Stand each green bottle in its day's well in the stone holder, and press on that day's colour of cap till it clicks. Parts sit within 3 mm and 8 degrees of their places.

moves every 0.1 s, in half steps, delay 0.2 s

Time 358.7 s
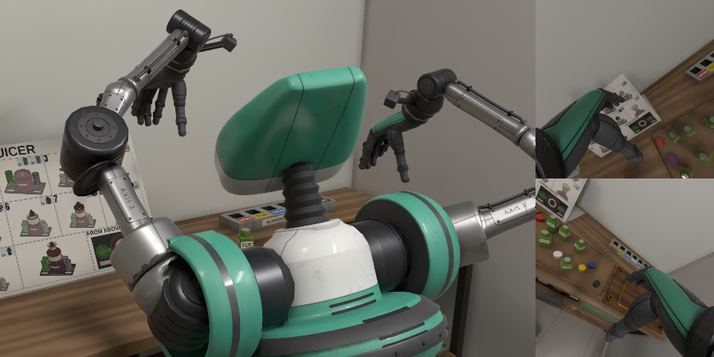C516 R567597622501600500441500580096t515488623i521606624m504606625r487607622l472604602e636583547 L455578614500600500559500419096t515512623i521394624m504394625r487393622l472396602e439567524

hold
R501494497 L501494497
R501484497e511500512 L503480496e500500509
R503468496501500502500e518492522 L504466495501500502500e502494512
R503456496e520474521 L504452495e505480509
R502450495e517462520 L504448495e511474508
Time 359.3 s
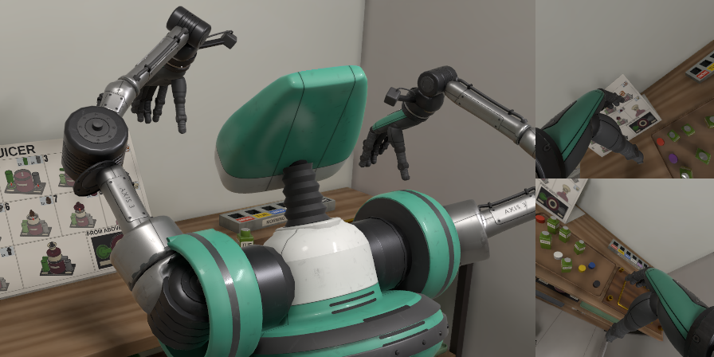C516 R567595621500600500441500580096t515488623i521606624m504606625r487607622l472604602e636583548 L455575614500600500559500420096t515512623i521394624m504394625r487393622l472396602e439567525

R500442496502500499500e514456522 L501440497502500499500e518468509
R500446500e512456519 L500448500e515466503
R500452500e512454514 L500452500e516464501
R500456500e510452511 L500456500e515462499
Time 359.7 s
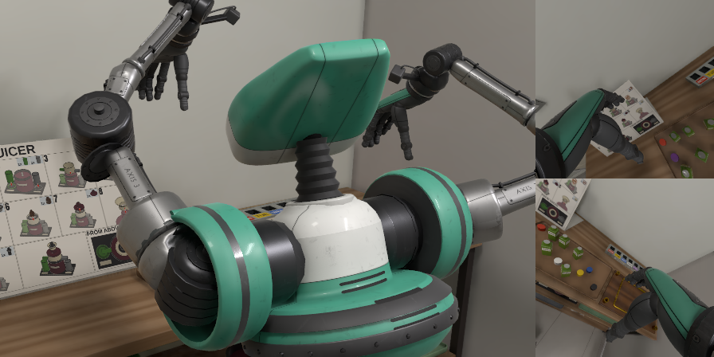C516 R568584620500600502441499581096t515488623i521606624m504606625r487607622l472604602e640577553 L456563613500600501559501420096t515512623i521394624m504394625r487393622l472396602e442562527

R500456500e509454509 L500456500e517462498
R500460500e508458507 L500462500e515464499
R498460501e507460510 L498462501e515466499
R498462501e506458508 L498462501e515466499
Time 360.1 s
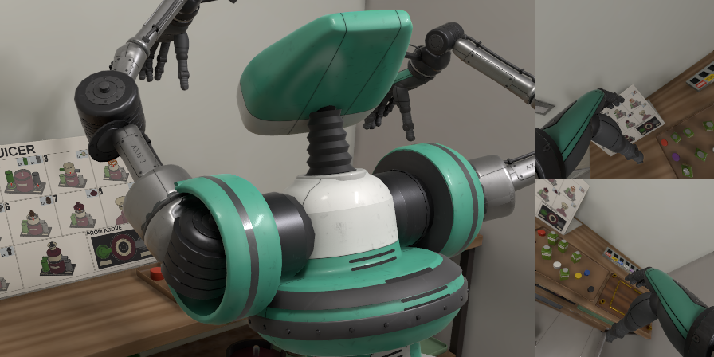C516 R568574621500600501441499581096t515488623i521606624m504606625r487607622l472604602e642567555 L456554613500600501559501420096t515512623i521394624m504394625r487393622l472396602e445554527

R498462501e506458508 L498462501e516466501
R500462500e506460508 L500462500e516466501
R500460500e506460511 L498460501e518464500
R498458501e506458511 L499460503e519464501
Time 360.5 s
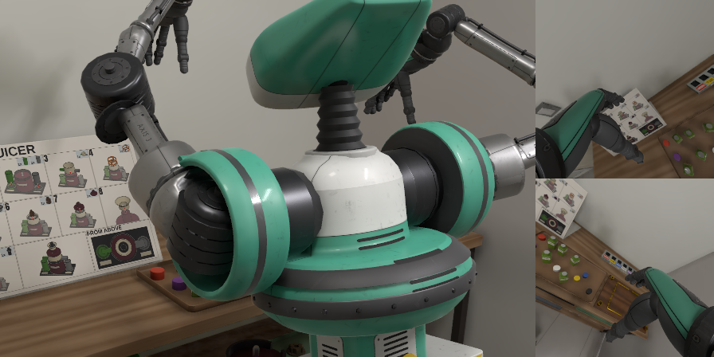C516 R568566621500600501441499581096t515488623i521606624m504606625r487607622l472604602e644559557 L456546613500600501559501419096t515512623i521394624m504394625r487393622l472396602e448547526

R498456501499500498500e504456512 L499460503498500501500e522464502
R498460501e503456510 L499464503e520468503
R498472501e505458504 L497474504e514476502
R496484502e504472503 L497486504499500498500e509490504
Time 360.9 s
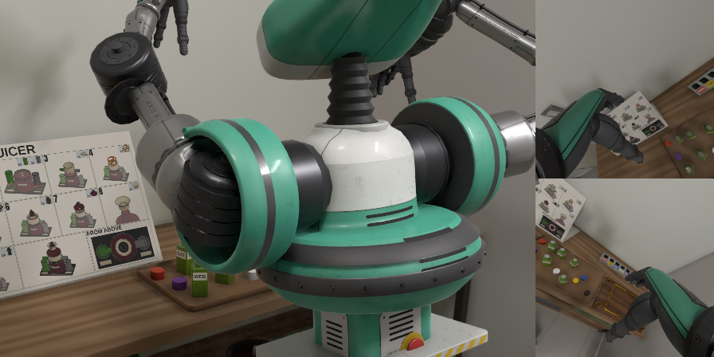C516 R568558621500600501441500581096t515488623i521606624m504606625r487607622l472604602e645550560 L456538614500600500559500420096t515512623i521394624m504394625r487393622l472396602e452539526

Re501488502 Le505502506
R498500501 L498502501
R499498503500498500500 L498500501
R500496500
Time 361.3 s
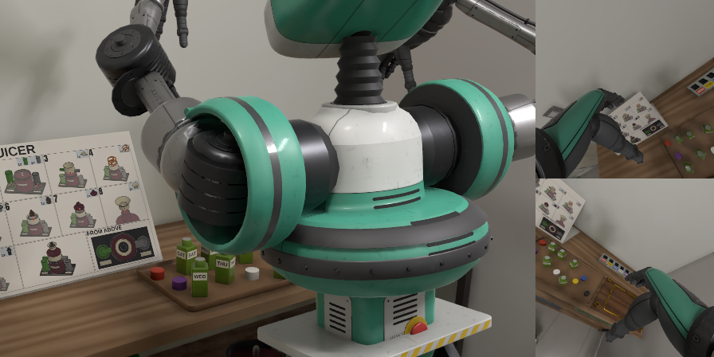C516 R567555621501600501441500581096t515488623i521606624m504606625r487607622l472604602e645544560 L456536614501600500559499420096t515512623i521394624m504394625r487393622l472396602e455537527

hold
B500499501
B499495505
B497488513
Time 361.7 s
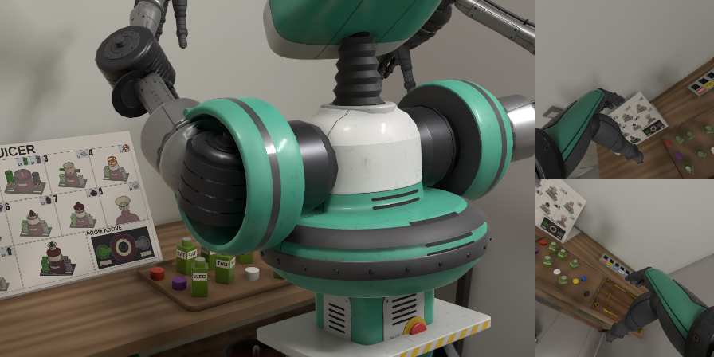C516 R567555622501600501440500580096t515488623i521606624m504606625r487607622l472604602e645544561 L455536615501600500559499420096t515512623i521394624m504394625r487393622l472396602e455537528

B495479521
B494472529
B493465536
B492460542
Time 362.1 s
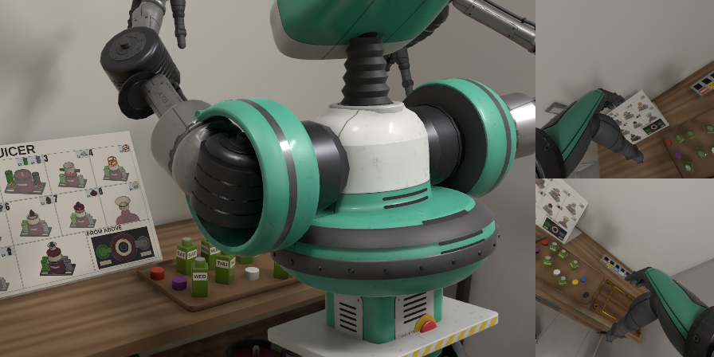C516 R566555625501600501437500578096t515488623i521606624m504606625r487607622l472604602e647544566 L455536613501600500563499422096t515512623i521394624m504394625r487393622l472396602e458537527

B491455546
B491453549
B491451551
B491452551
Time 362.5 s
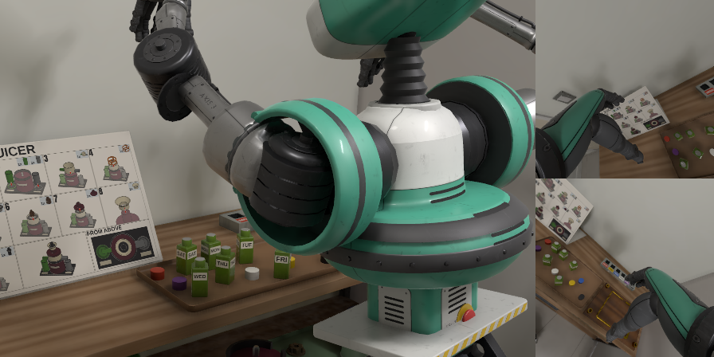C516 R566555635501600501428500569096t515488623i521606624m504606625r487607622l472604602e653544585 L457536609501600500572499430096t515512623i521394624m504394625r487393622l472396602e469537524

B491453549
B491455546
B492459542
B493465537
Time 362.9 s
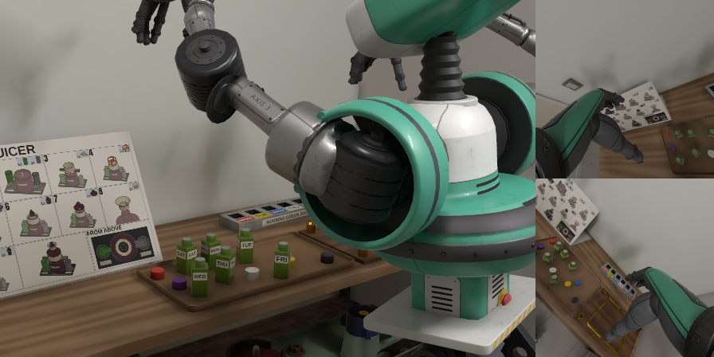C516 R564555646500600501419500558096t515488623i521606624m504606625r487607622l472604602e656544609 L459536605501600500581499441096t515512623i521394624m504394625r487393622l472396602e483537522

B494472530
B495478523
B497486514
B499494506
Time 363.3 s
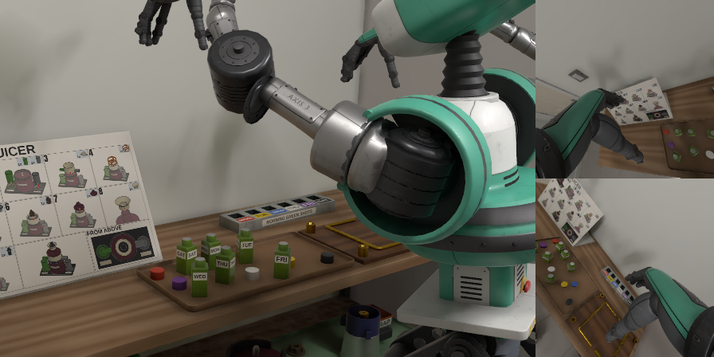C516 R561555654500600501413500550096t515488623i521606624m504606625r487607622l472604602e656544627 L461536603501600500587499450096t515512623i521394624m504394625r487393622l472396602e494537523

hold
hold
hold
hold
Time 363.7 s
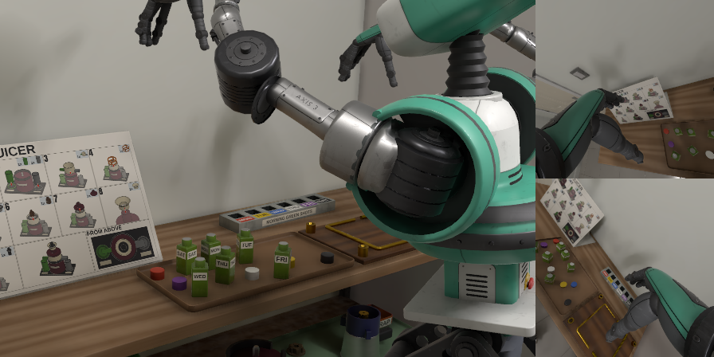C516 R560555655500600501412500548096t515488623i521606624m504606625r487607622l472604602e656544632 L461536602501600500587499451096t515512623i521394624m504394625r487393622l472396602e496537523

hold
hold
hold
hold
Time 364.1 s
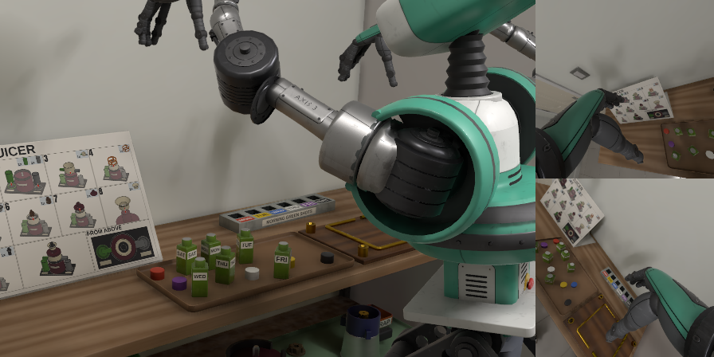C516 R560555655500600501412500548096t515488623i521606624m504606625r487607622l472604602e656544632 L461536602501600500587499451096t515512623i521394624m504394625r487393622l472396602e496537523

hold
Ri501500500r500492501l500499501
Ri502500500m501500500r500462496l502480507
Rm502500500r502437471l505448498
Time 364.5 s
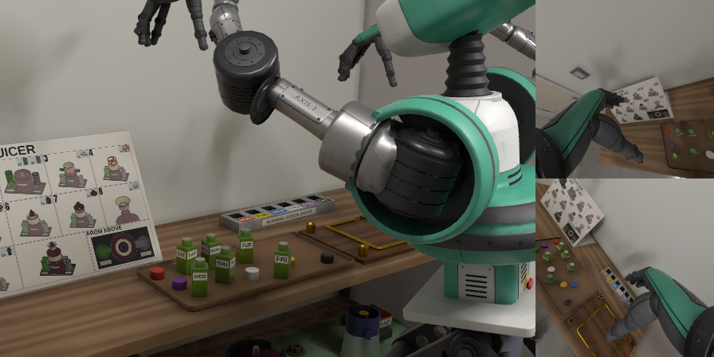C516 R560555655500600501412500548096t515488623i521606624m504606625r487606622l472604602e656544632 L461536602501600500587499451096t515512623i521394624m504394625r487393622l472396602e496537523

Ri502500500m502500500r502447450l507438471
Rr502475452l505460452
Rr501496474l502487464
Rl500500483
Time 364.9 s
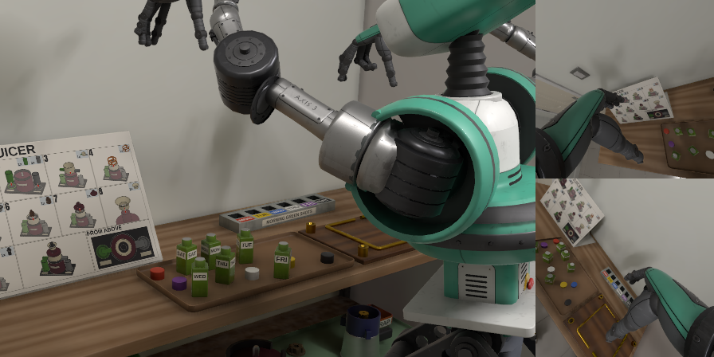C516 R560555655500600501412500548096t515488623i524605624m506606625r489540583l478542588e656544632 L461536602501600500587499451096t515512623i521394624m504394625r487393622l472396602e496537523

Rr500500498
R500502500r500500498l500501497
R496508502497502499500
R489522506494506501500e491516514
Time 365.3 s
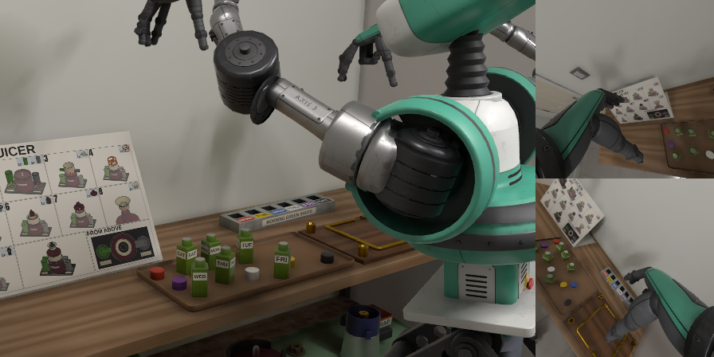C516 R560555655500600501412500548096t515488623i524605624m506606625r490540567l478538561e656544632 L461536602501600500587499451096t515512623i521394624m504394625r487393622l472396602e496537523

R481540507491512500500e482526523
R470556507488516499500e474536532
R458570502487518498500e463540537
R445576495487520498500e452544543
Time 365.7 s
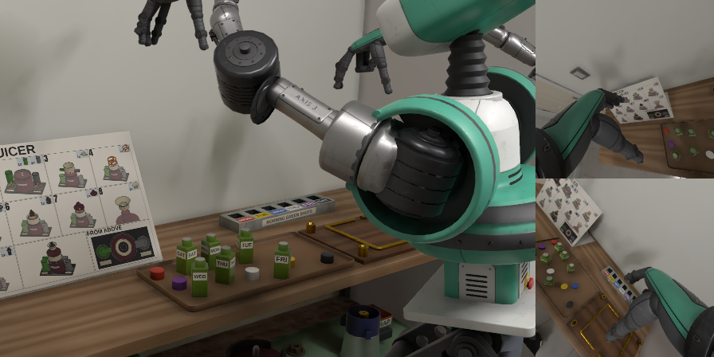C516 R557561656500600496416502553096t515488623i524605624m506606625r490540566l478539560e655547634 L461536602501600500587499451096t515512623i521394624m504394625r487393622l472396602e496537523

R436580486488520495500e444542545
R429578476493518495500e434534546
R426578466497518495500
R424570458504516498500e423524538
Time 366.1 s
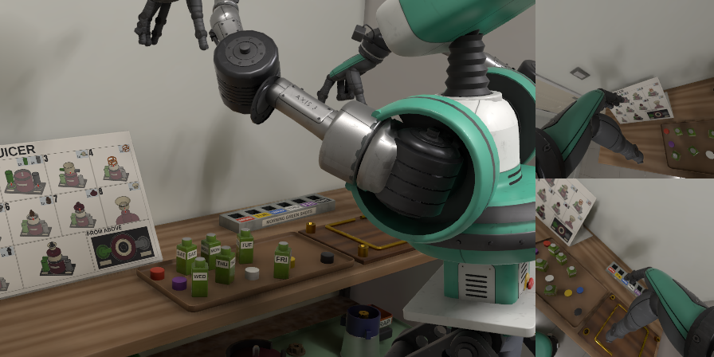C516 R546577655501599487424510564096t515488623i524605624m506606625r490540566l478539560e645556643 L461536602501600500587499451096t515512623i521394624m504394625r487393622l472396602e496537523

R427562455508514498500
R436550455513512500500e425512525
R445542459514510502500e435490518
R455528465513506504500e449478511
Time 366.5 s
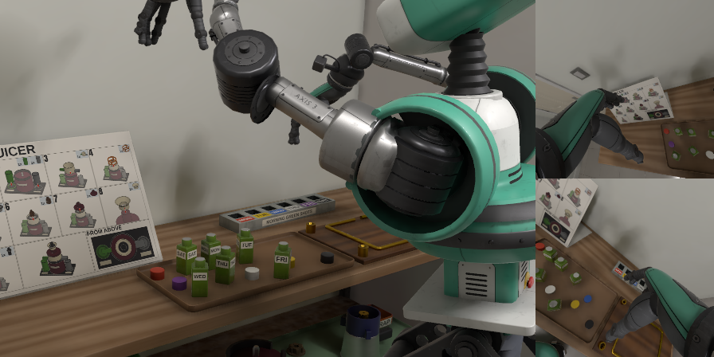C516 R530591647503599489432510573096t515488623i524605624m506606625r490540566l478539560e630561650 L461536602501600500587499451096t515512623i521394624m504394625r487393622l472396602e496537523

R466522470511504503500e456486507
R478516480508504503500e466494504
R490508489505502502500
R495502496
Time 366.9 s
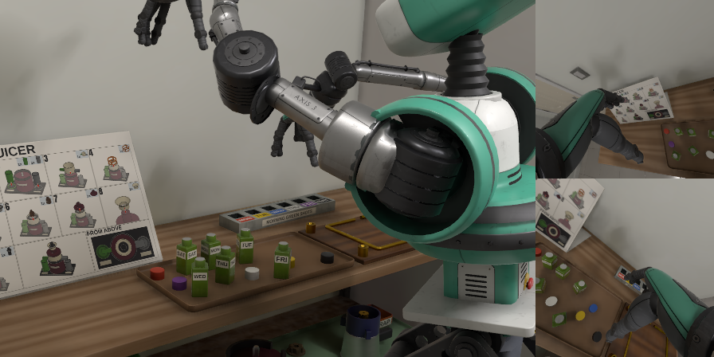C516 R521597640500600498435501576096t515488623i524605624m506606625r490540566l478539560e618559653 L461536602501600500587499451096t515512623i521394624m504394625r487393622l472396602e496537523

hold
hold
hold
R489510497t500503501i500494501m500497500
R473522491t500508501i500488501m500491500
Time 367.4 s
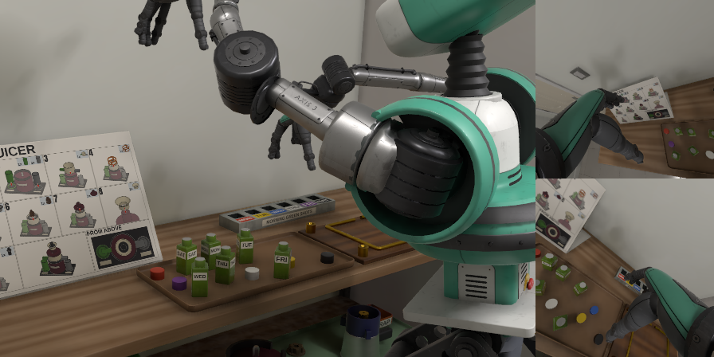C516 R520598640500600500436500577096t515488623i524605624m506606625r490540566l478539560e615559653 L461536602501600500587499451096t515512623i521394624m504394625r487393622l472396602e496537523

R448544482t500512501i500486501m500488500
R429560476t500512500i500488500m500488500
R418572473t500511500i500489500m500488500
R415574472502502499500t500512500i500489500m500488500
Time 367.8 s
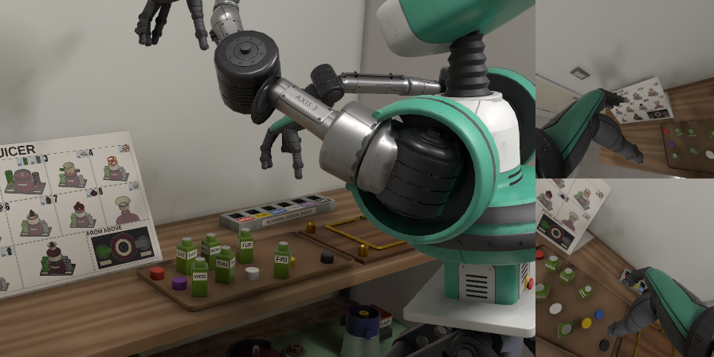C516 R513604637500600500436500577081t515498624i524592626m506596625r490540566l478539560e609560654 L461536602501600500587499451096t515512623i521394624m504394625r487393622l472396602e496537523

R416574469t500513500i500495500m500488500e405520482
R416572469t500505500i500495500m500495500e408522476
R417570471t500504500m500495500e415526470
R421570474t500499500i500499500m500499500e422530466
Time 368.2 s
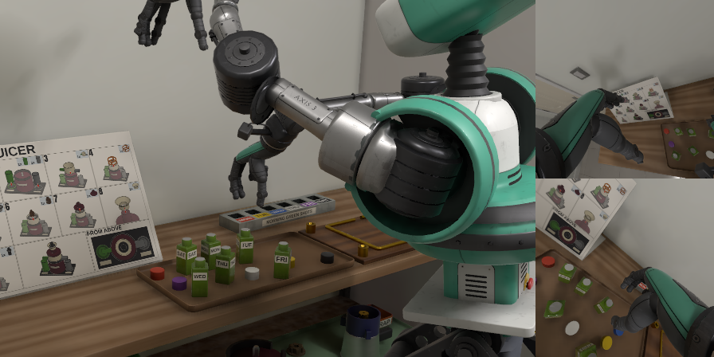C516 R495619631501600500437501577053t515513624i524581626m506581625r490540566l478539560e590565652 L461536602501600500587499451096t515512623i521394624m504394625r487393622l472396602e496537523

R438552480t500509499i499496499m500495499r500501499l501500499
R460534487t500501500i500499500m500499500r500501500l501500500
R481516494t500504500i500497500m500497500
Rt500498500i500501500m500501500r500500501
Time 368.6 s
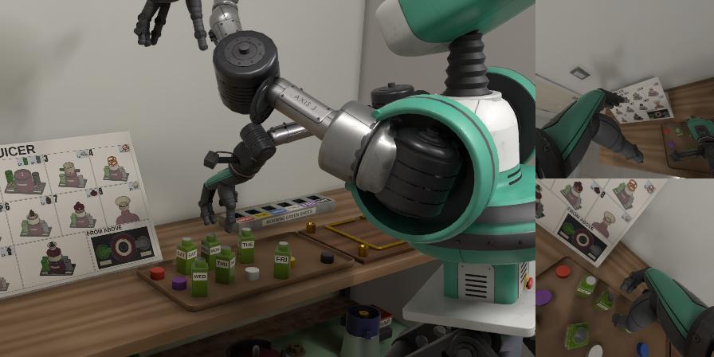C516 R481631627501600500437501577045t515517624i523577625m506577625r490540565l479539559e574570645 L461536602501600500587499451096t515512623i521394624m504394625r487393622l472396602e496537523

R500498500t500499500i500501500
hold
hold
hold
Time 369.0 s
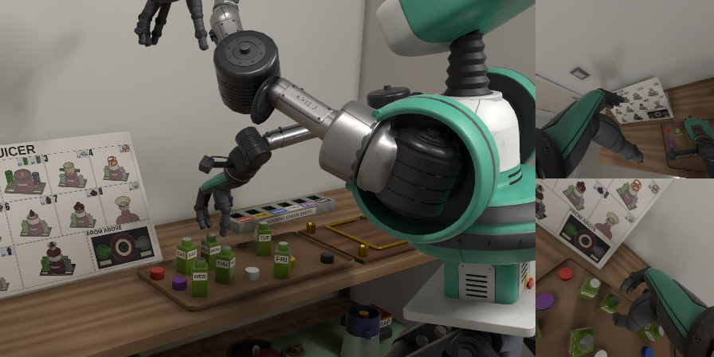C516 R479633626501600500437500577046t515516624i524577625m506578625r490540566l479539560e571571644 L461536602501600500587499451096t515512623i521394624m504394625r487393622l472396602e496537523

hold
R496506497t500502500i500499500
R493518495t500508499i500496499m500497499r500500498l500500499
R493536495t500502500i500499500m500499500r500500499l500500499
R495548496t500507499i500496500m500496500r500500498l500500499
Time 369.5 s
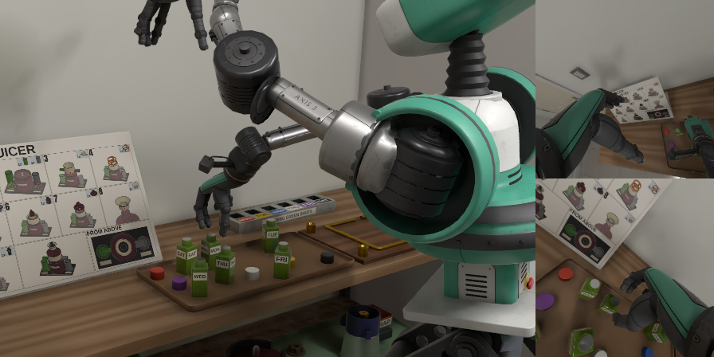C516 R479633626500600500437500577047t515516624i524577625m506578625r490540566l479539560e571571644 L461536602501600500587499451096t515512623i521394624m504394625r487393622l472396602e496537523

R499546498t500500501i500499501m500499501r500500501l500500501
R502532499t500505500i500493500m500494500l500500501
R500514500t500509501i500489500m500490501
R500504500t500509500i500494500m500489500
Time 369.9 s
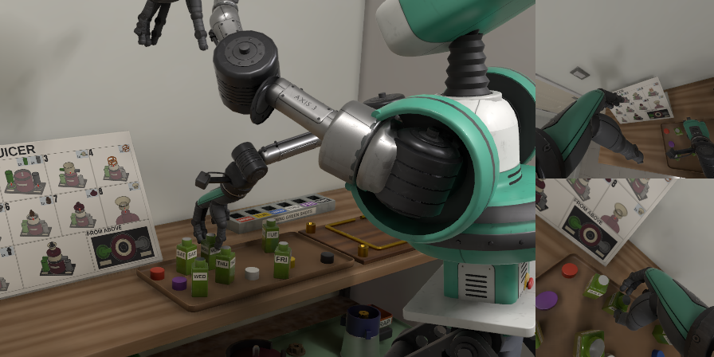C516 R478642625501600500437500577037t515522624i524574625m506575625r490540565l479539559e569575642 L461536602501600500587499451096t515512623i521394624m504394625r487393622l472396602e496537523

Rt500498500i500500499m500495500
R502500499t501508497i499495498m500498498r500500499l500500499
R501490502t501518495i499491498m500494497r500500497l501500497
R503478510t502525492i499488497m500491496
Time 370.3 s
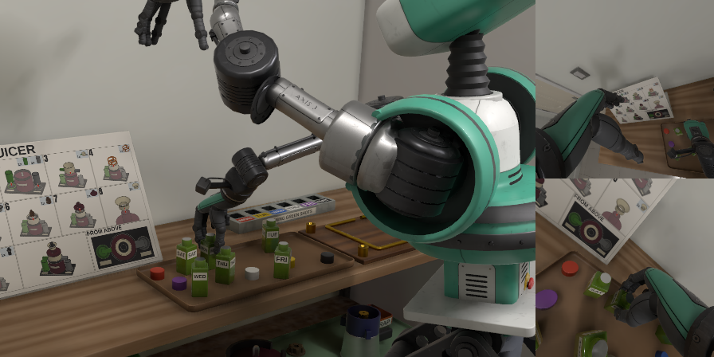C516 R478643625500600500437500578029t515524625i524568626m506568626r490540566l478539560e569576642 L461536602501600500587499451096t515512623i521394624m504394625r487393622l472396602e496537523

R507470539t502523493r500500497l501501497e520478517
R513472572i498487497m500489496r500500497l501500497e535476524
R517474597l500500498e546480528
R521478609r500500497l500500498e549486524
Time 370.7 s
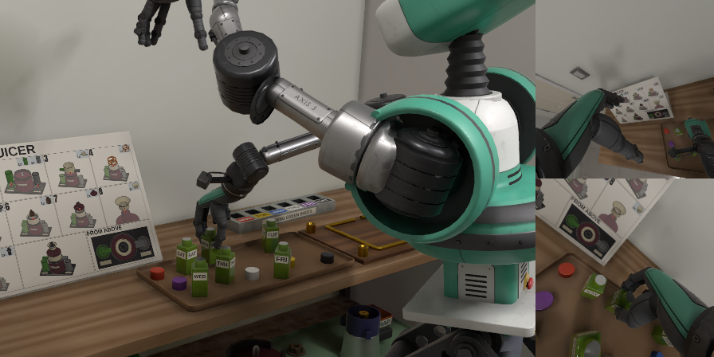C516 R478640628501600500437500577026t515527624i524567625m506568625r490540563l479539557e571574643 L461536602501600500587499451096t515512623i521394624m504394625r487393622l472396602e496537523

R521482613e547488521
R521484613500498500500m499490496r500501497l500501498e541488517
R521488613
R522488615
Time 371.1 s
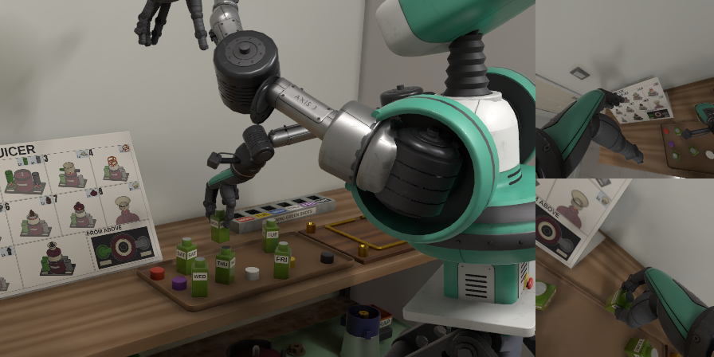C516 R482636650500600500437500577026t515526624i524567626m507568625r490540560l479540554e581571648 L461536602501600500587499451096t515512623i521394624m504394625r487393622l472396602e496537523

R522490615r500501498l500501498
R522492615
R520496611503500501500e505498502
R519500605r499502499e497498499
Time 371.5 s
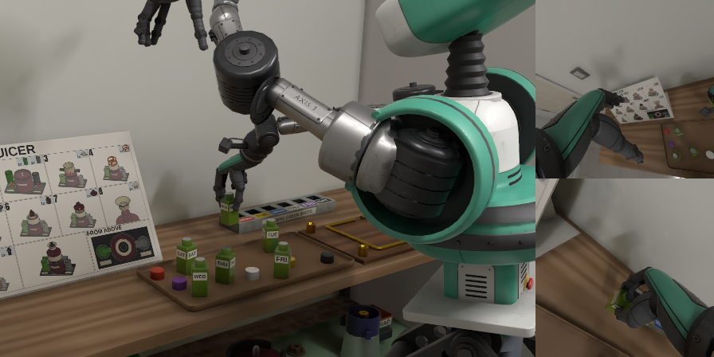C516 R487634673501600499436501577026t515526624i523567626m506568625r490541557l478541552e587570650 L461536602501600500587499451096t515512623i521394624m504394625r487393622l472396602e496537523

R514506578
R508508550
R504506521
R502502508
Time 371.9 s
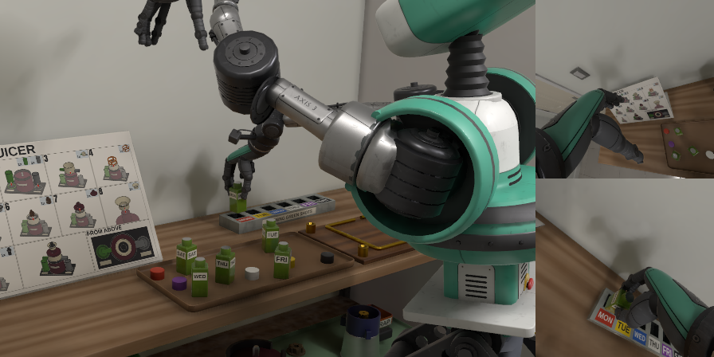C516 R491634694501600500436501577026t515526624i523567626m506568625r490543556l478541551e587570650 L461536602501600500587499451096t515512623i521394624m504394625r487393622l472396602e496537523

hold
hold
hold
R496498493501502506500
